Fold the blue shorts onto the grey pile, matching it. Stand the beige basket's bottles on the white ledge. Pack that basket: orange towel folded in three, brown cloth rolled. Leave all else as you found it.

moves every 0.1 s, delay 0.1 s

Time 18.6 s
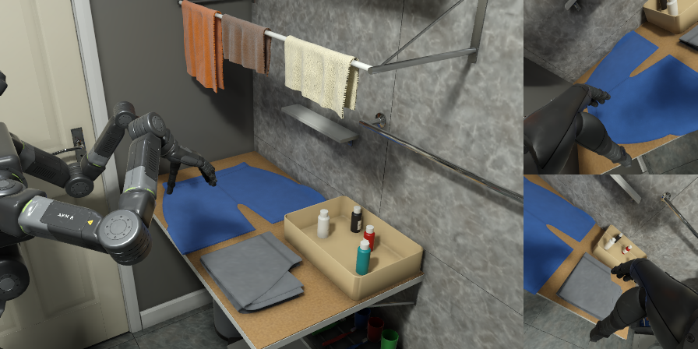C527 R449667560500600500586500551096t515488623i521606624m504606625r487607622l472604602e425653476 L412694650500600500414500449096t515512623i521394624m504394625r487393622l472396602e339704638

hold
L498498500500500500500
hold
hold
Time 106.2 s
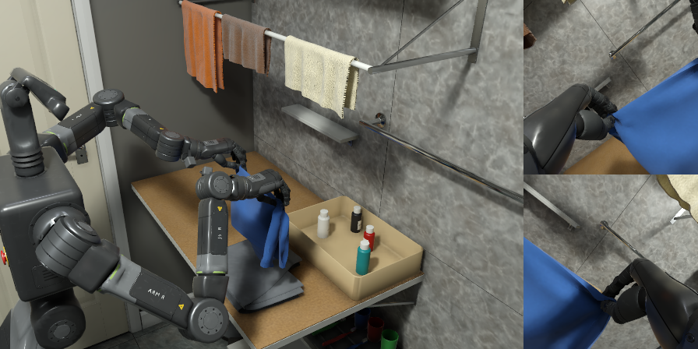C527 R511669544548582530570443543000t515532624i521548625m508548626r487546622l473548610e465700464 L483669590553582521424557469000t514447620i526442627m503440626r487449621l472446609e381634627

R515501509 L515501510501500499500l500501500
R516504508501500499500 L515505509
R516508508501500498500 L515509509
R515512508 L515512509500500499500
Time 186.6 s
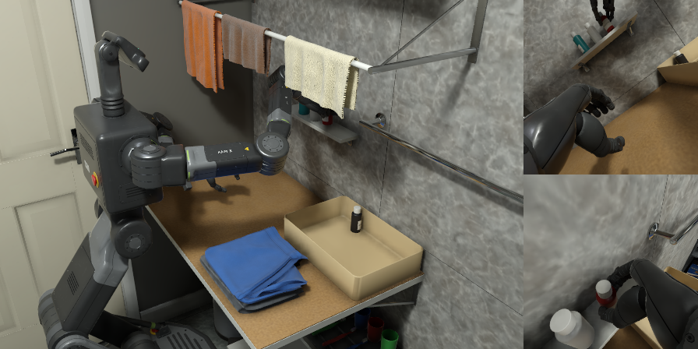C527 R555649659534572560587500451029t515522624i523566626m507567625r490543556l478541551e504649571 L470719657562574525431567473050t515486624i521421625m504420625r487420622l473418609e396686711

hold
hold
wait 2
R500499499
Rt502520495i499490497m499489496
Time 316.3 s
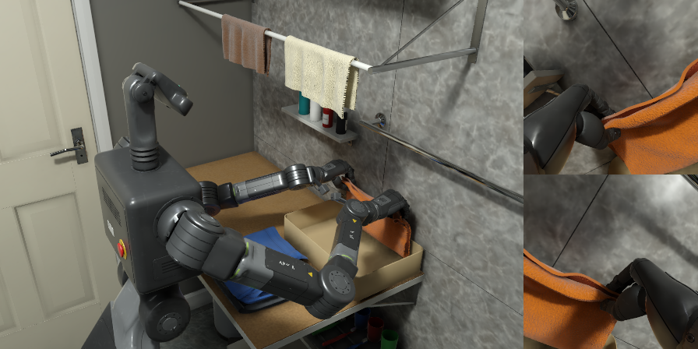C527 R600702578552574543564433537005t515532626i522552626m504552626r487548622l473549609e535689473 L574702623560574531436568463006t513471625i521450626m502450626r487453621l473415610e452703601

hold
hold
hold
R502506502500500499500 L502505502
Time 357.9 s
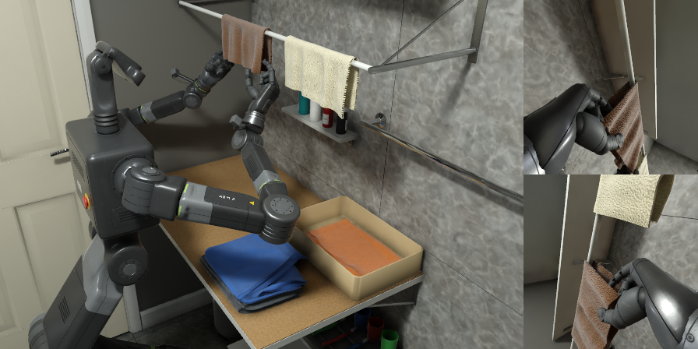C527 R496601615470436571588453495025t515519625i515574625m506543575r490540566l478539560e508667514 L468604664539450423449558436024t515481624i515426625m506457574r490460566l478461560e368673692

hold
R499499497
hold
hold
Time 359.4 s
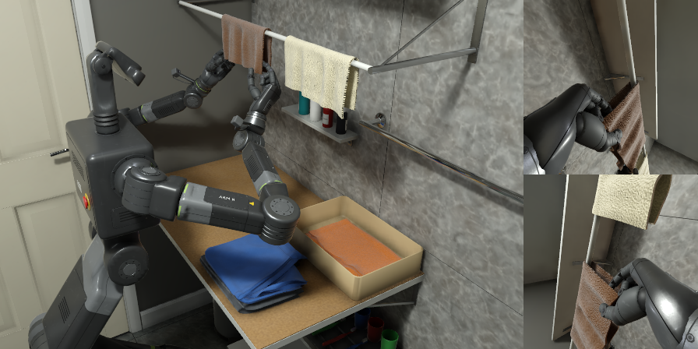C527 R497601615470436571588453495011t515529624i516565625m506543574r490540565l479539559e508667513 L468604665539450423449558437011t516472624i516435624m506457574r490460566l479461560e368673692

R502500497i500499501r500500501 L501499500i499501501m500500501
R502500497t500501500i500498500m500500501 L501499500t500497500i500503500
R502500498t501513496i502488496m500500499r500500499l500500499 L501499500t500497499i500504499
R501500498t500501500i500498500m500500501r500499500l499500500 L501499500t501485496i502515495m500500497r500500498l500500499
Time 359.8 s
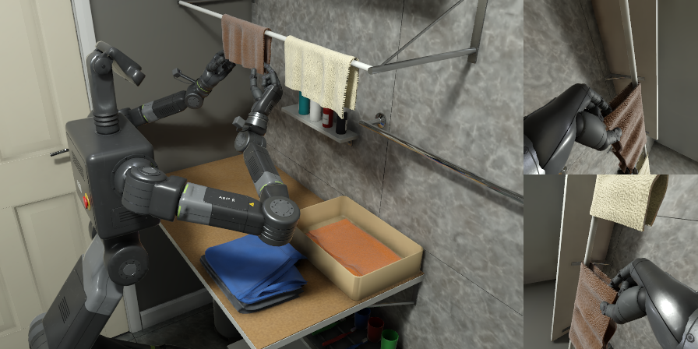C527 R498602614470436571588453495008t515530624i516564625m506543574r490540566l479539560e508667512 L469604665539450423448558437009t516471624i515436625m506457575r490460566l479461559e369673692

Rt500506499i500495499m500500499r500500499l500500499 Lt499500500i500501500m500500499r500500501l500500501
R500499498t501510497i501491497m500500497r500500497l500500498 Lt500493498i501507498m500500498r500500499l500500499
Rt501515495i502486495l501501497e501496499 L499499498t501491497i502509497m500500497r500500497l500500497
Rt500508497i501492497m500500497r500500497 Lt501490497i502510497r500500497l501500497
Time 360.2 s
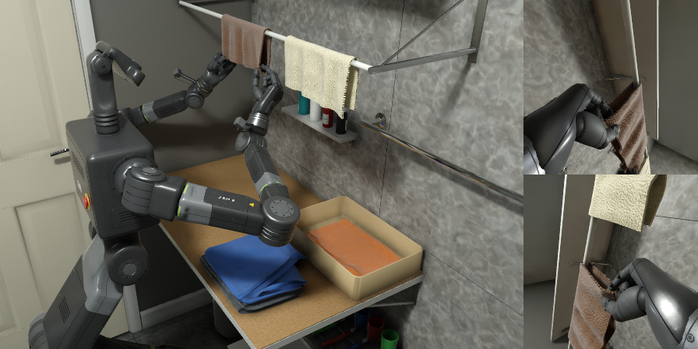C527 R498602614470436571588453495000t516539622i516555623m506543572r490540564l479539558e508667512 L469604666539450423449558436000t515464622i516444623m506456573r490460565l479461559e369672692

Rt500503499i500497499m500500497r500500497l501501498 Lt501494498i501506498m500500497r500500497l501500497
Rt500501500i500499500m500500497l501501498 Lt500496499i500504499m500500497r500500497l501499498
Rt500499501i500501501m500500497r500500497l500500498 Lt500499500i500501500m500500497l500500498
Rt500498501i500502501m500500497r500501498l500500498 Lt500501501i500499501m500500497r500500497l500500498
Rm500501499l500500499 Lt500501501m500500497r499499498l500499498
Rm500500501r500501501l500500501 Lt499502501i499498501m500500499r499498499l500499499
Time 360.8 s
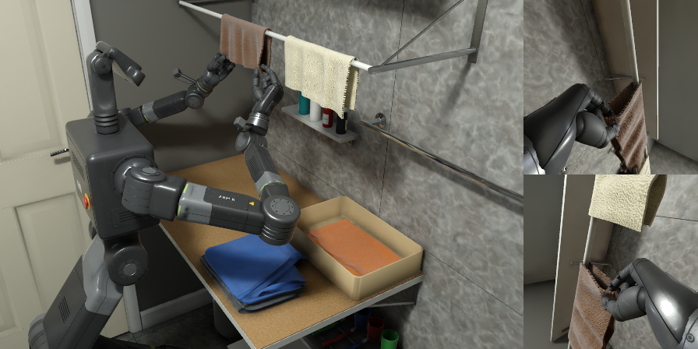C527 R498602614470436571588453495000t515537623i516557624m507543567r490541559l479540554e508666512 L469604666539450423449558436000t516463623i517445624m506456567r491460559l479461554e369673692

Rt500499501i499502501m500500503r500500502l500500502 L498498498m500500502r499499501l500499501
Rt500498501m500500503r500500503l500499503 Lm500500503r500500503l500500503
Rm500500503r500500503 L499499498m500500504r500500503l500501503
Rt499500500 Lt500501501i500499501m500500503r500500503
Ri500499500m500500502r500500502l501500501 Lm500500503r500500502l500501502
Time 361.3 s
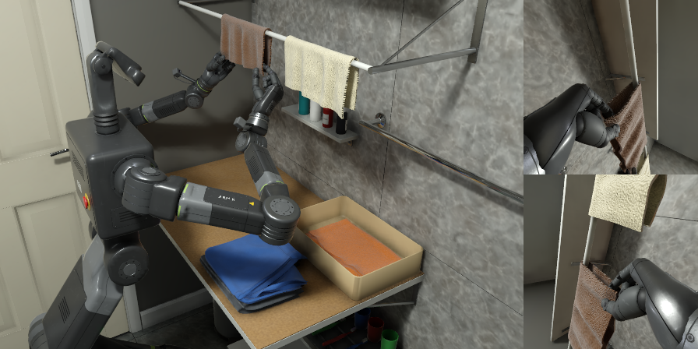C527 R498602614470436571588453495001t515535624i516559625m507544570r490541562l478539556e508666512 L469604666539450423449558437000t515465623i516443625m507456569r490459561l478460555e369672692

Rl501500501 Li500499500r500500502
Rm500500502 Lt500499500i500501500m500500502
Rt501500500l500500501 Lr500500501l501500501
R500499497r500500501
R501500496 L499499499r500500501
R501501494 L498499500
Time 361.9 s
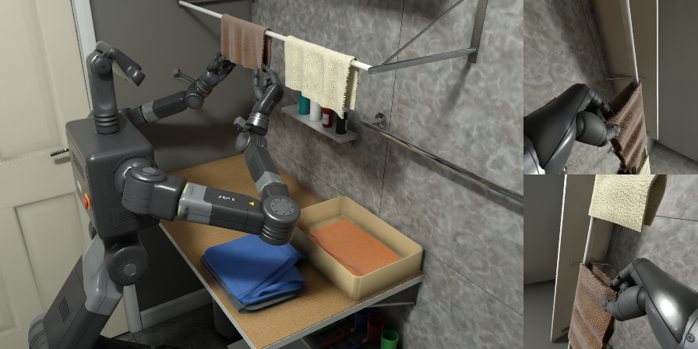C527 R499602614470436571588453495000t515536624i516558625m507543573r490541564l479539558e508666512 L469604666539450423449558436000t515465624i516443626m507456572r490459564l479461558e369673692

R501501494 L498499500m500500501
R501500495
L499499499
Ll500500501
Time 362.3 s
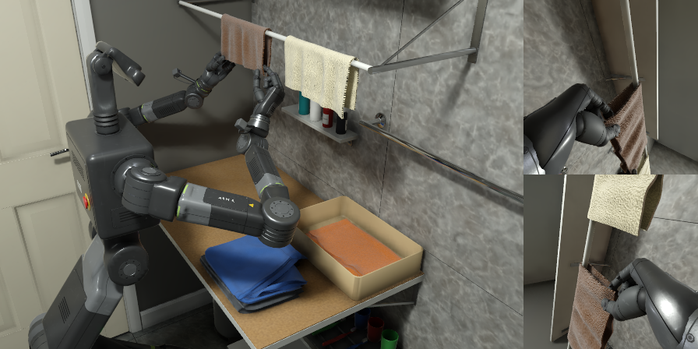C527 R499603613470436571588453495000t515536624i516558625m507544573r490541565l479539558e508667510 L469605666539450423449558437000t515465624i516443626m507456573r490459565l479461558e368672692

hold
hold
Rt500507498i501493498 Lt501492498i501508498
Rt502518493i503483493m500500498r500500498l500500498 Lt502481493i503518492m500500497r500500498l500500498
Rt503528487i505473486m500500497r500500497 Lt504471487i506528486r500500497
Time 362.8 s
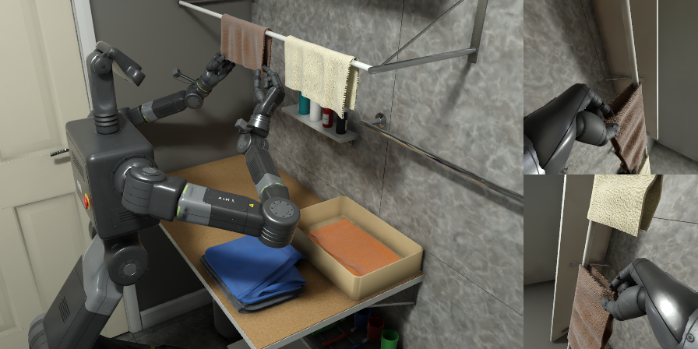C527 R499603613470436571588453495000t515538623i516555625m507543573r490541565l479539558e508667510 L469605666539450423449558436000t515462624i516446625m507456573r490459565l479461559e368672692

Rt504529486i506473485l501500497 Lt504470485i506529483m500500497l501500497
Rm500500497r500500497 Lm500500497r500500497
Rm500500497r500500497l501501498 Lt504470485m500500497r500500497l501499498
Rt504529485i506472485m500500497l500501498 Lm500500497l501499498
Rm500500497r499500497l500500498 Li506530483m500500497r500500497l500500498
Rm500500497l500500498 Lm500500497l500500498
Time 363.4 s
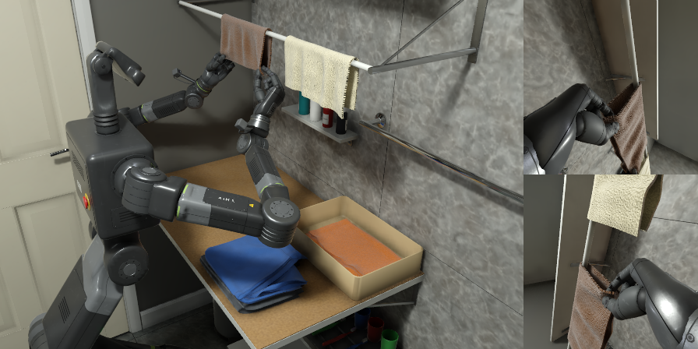C527 R499603613470436571588453495000t515540623i516554624m507544567r491541560l479540554e508667510 L469605666539450423449558436000t515460623i517446625m507456567r490459560l479460554e368672692

Rt504530485m500500497r500501497l500501498 Lm500500497r500499497l500500498
Rm500500497r500501498 Lt504470485m500500497l500499498
Rm500501498l500501499 Lm500499498
Ri506471484r500501499l500501499 Lr499499499l500499499
Ll500499499 B499500500
Rr500501499 Lr499499499 B493499500
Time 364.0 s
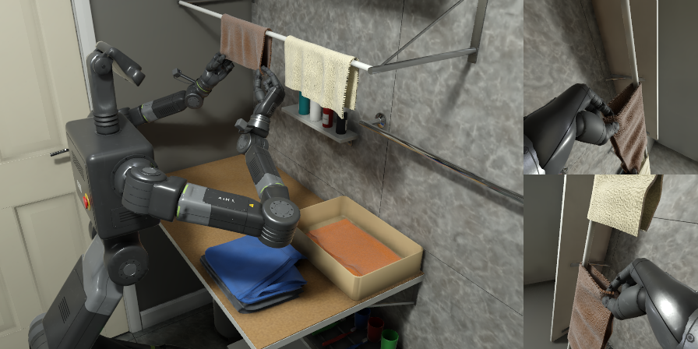C527 R499603613470436571588453495000t515540623i516554624m507545563r490542557l478541551e508667510 L469605666539450423449558436000t515460623i517446625m507455563r490458557l478459552e368672692

Lr500499499 B482498500
B469496500
B457495501
B448494501
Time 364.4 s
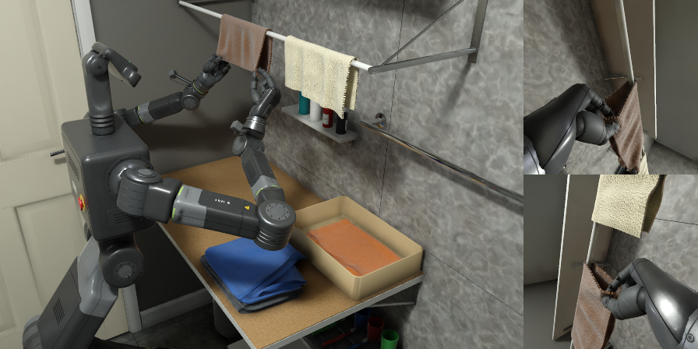C527 R495603609470436571588453495000t515540623i516554624m507545563r490542556l478542551e502666505 L464605663539450423448557436000t515460623i517446625m507455563r490457556l478458551e361672688

B442493501
B441493501
L503500500 B442493501
B446493501
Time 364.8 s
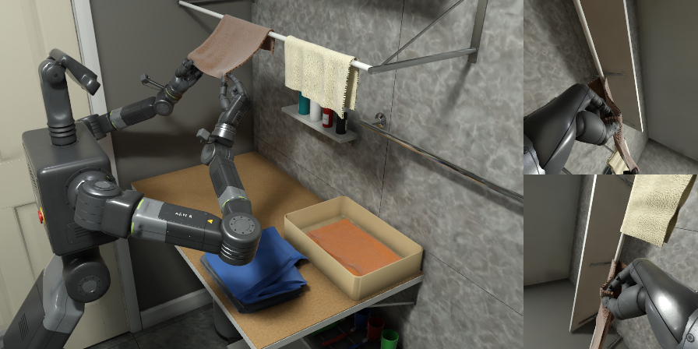C527 R473602593470436571588452495000t515540623i516554624m507545563r490542556l478542551e483666491 L442604647539450423449558436000t515460623i517446625m507455563r490457556l478458551e342672673

B454494500
B464496500
B476497500
B489499501
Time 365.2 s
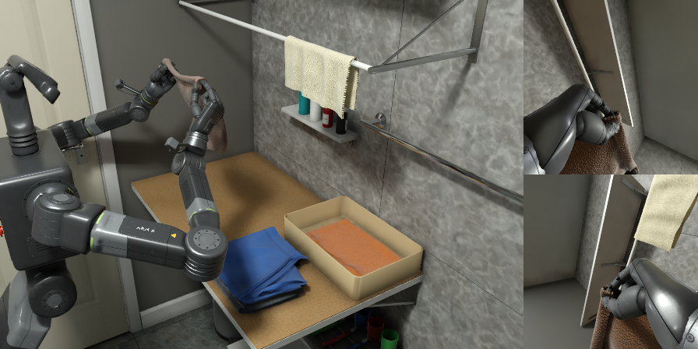C527 R456602581470436571588453495000t515540623i516554624m507545563r490542556l478542551e466667479 L425604634539450423449558436000t515460623i517446625m507455563r490457556l478458551e325672661

hold
hold
hold
hold
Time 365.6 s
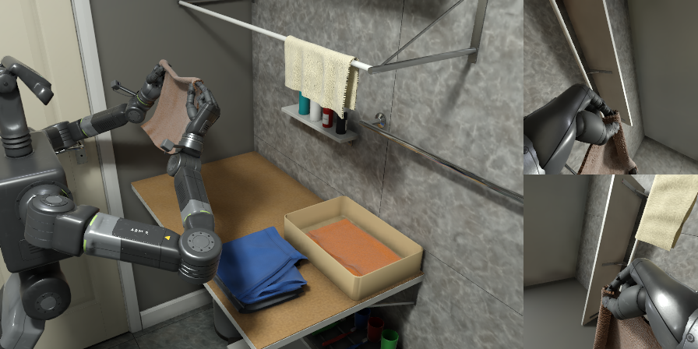C527 R455603581470436571588453495000t515540623i516554624m507545563r490542556l478542551e464667478 L424605634540450423449557436000t515460623i517446625m507455563r490457556l478458551e323672659

hold
hold
hold
hold
